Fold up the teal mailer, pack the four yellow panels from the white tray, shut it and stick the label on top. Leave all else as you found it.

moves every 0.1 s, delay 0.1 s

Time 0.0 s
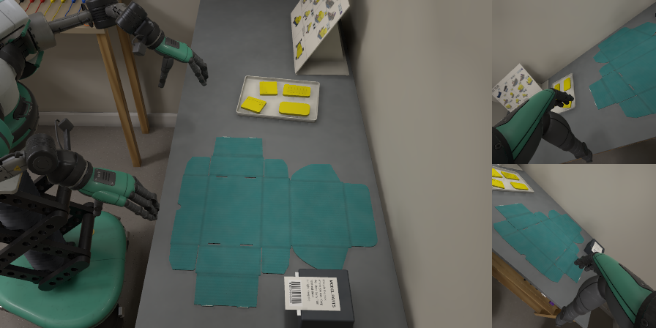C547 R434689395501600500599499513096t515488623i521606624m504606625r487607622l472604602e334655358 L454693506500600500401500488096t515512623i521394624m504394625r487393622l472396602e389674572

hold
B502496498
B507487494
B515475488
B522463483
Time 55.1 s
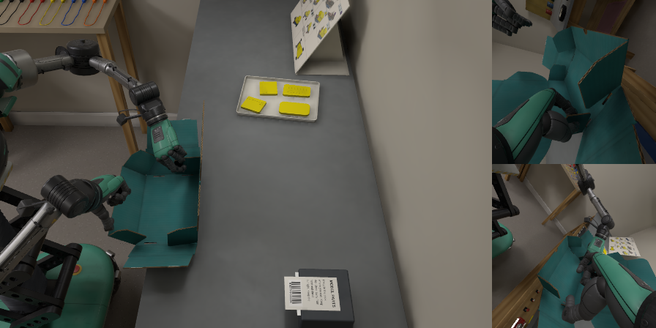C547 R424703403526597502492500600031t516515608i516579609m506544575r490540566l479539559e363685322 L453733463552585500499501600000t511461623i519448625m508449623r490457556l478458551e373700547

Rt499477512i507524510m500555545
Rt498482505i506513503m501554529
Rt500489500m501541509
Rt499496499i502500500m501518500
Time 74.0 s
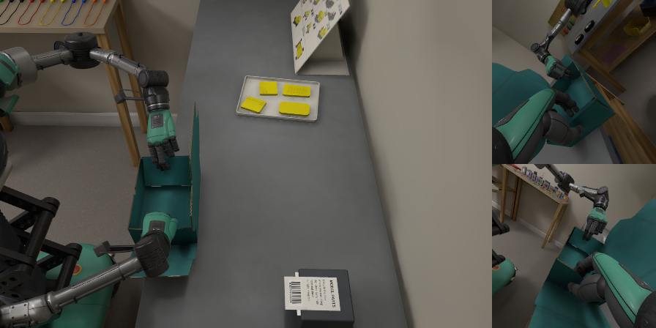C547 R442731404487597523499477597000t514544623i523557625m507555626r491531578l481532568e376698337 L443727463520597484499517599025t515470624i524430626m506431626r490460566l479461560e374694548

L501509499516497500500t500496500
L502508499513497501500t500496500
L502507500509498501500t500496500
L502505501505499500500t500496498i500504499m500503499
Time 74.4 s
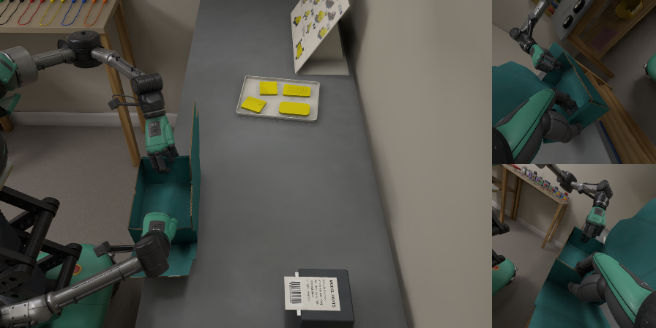C547 R442731404487597523499477597000t514544623i523557625m507555626r491531578l481532568e376698337 L442729464521598505494496600021t515466625i524430626m506431626r490460566l479461560e378691545

Lt502485494i499510498m500509497r500499498l500500498
Lt503476489i498515496m499514495r500500497
Lt503473487i498516495m499515494l501500497
L502502500r500500497l501499497
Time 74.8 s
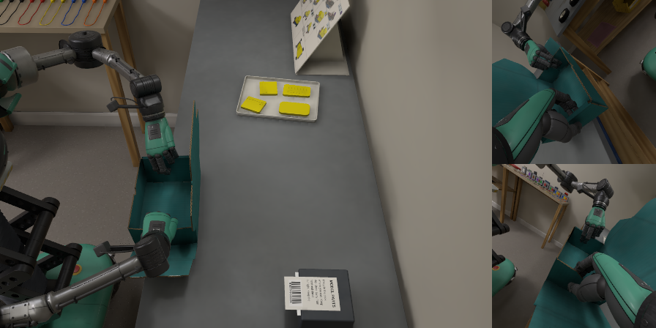C547 R442731404487597523499477597000t514544623i523557625m507555626r491531578l481532568e376698337 L442730464521597511493490599016t515463624i523432625m506432625r490459564l479461558e379691544

Li499514496r500500497
Ll500500498
Lr500500497l500500498
hold
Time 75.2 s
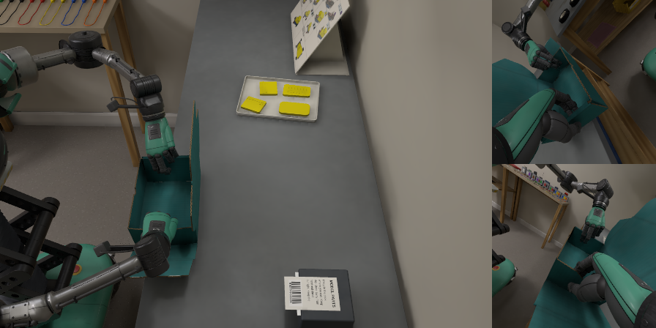C547 R442731404487597523499477597000t514544623i523557625m507555626r491531578l481532568e377698337 L442730464521597511493491599015t515463623i524433625m506433625r491460561l479460555e379691544

Lr500499497l500499498
L502502500500500501500
L502502502493501500500
L502502503486503500500r499499498l500499498
L502502504481504500500
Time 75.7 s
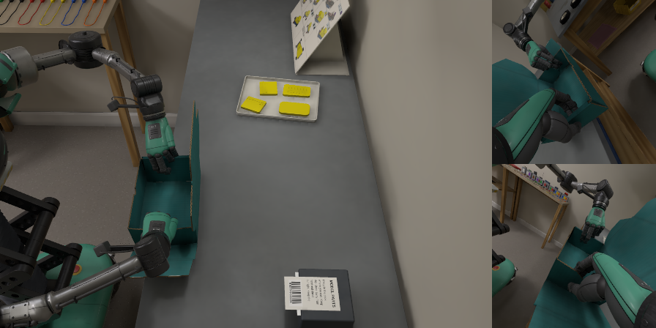C547 R442731404487596523499477597000t515544623i523557625m507555626r491531578l481532568e377698337 L442731464520598507494494600014t515462623i524433625m506433625r491459558l479460553e378692545

L503502503481504500500
L503502501488503499500t503476489i498515495r500498499l500499499
hold
L502501498t503479490m500514494
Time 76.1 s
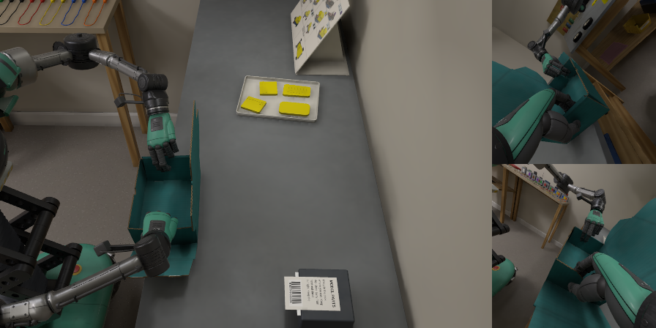C547 R442731404487597523499477597000t514544623i523557625m507555626r491531578l481532568e377698337 L442731465521597484498516599011t515460622i524433625m506434625r490458556l478459551e372696549

hold
hold
L502502499492502501500t503480491i499508497m499509496
L502502500484503500500e490509505
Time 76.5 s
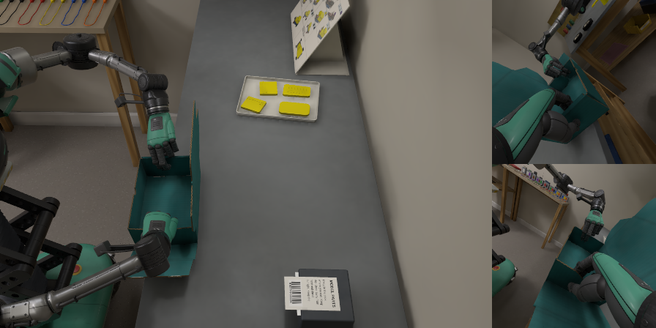C547 R442731404487597523499477597000t514544623i523557625m507555626r491531578l481532568e377698337 L442731465522596483499518598004t515457621i523439624m506438623r490457555l478458551e371696550

L502503501480504500500
L502502500481504499500
L502502499487503500500t502483492m500510495
hold
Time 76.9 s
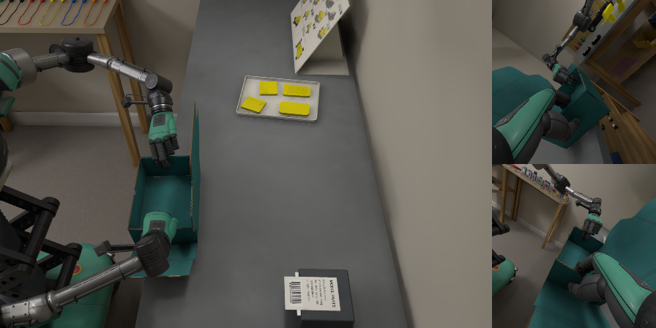C547 R442731404487597523499477597000t514544623i523557625m507555626r491531578l481532568e377698337 L442731466521590463503537593004t515456621i523437624m505437624r490457555l478458551e367701551

hold
hold
L501501494510498501500t502484494i498511497m500512494
L501502491520496501500
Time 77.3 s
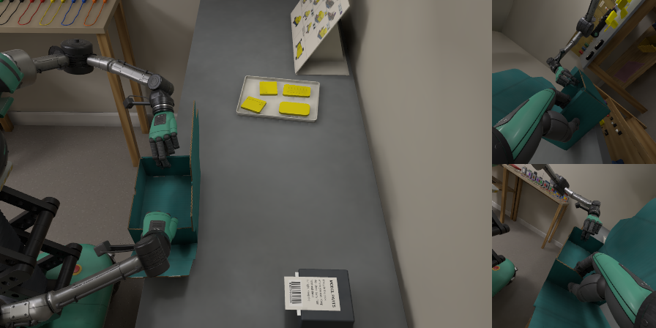C547 R442731404487597523499477597000t514544623i523557625m507555626r491531578l481532568e377698337 L442731466521587456504544590004t515456620i524437624m506437624r490457555l478458551e366702551

L501502490526495501500
L501504490527495501500
L502507490527495502500t503481491i499508497m499509495e524482484
L502508490525495502500
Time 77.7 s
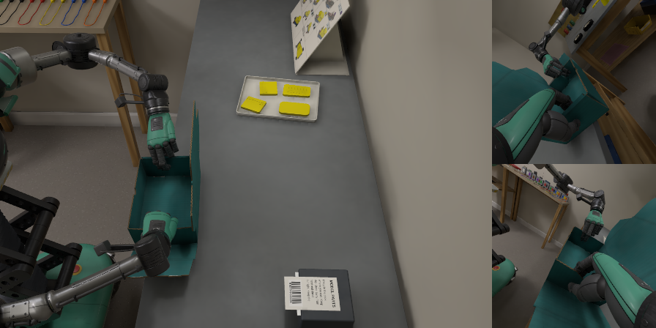C547 R442731404487597523499477597000t514544623i523557625m507555626r491531578l481532568e377698337 L442731465521596482499518598004t515458622i523439624m507439623r490457555l478458551e372695549

L502508493517496501500
Lt503478490i500505498m500506498
Lm500505498
Lt503477489
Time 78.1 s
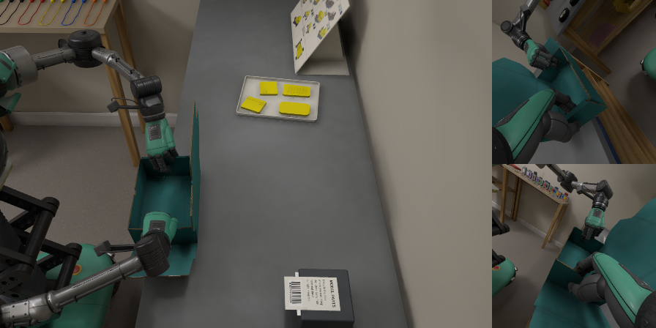C547 R442731404487596523499477597000t514544623i523557625m507555626r491531579l481532568e377698337 L442731464520597511493491599004t515460622i522441623m506441622r490457555l478458551e379690544

Li499504499
L502509496t502482493i499502500m499503499
L502511496t502487495i499500500m500502500
L502513496m500501500
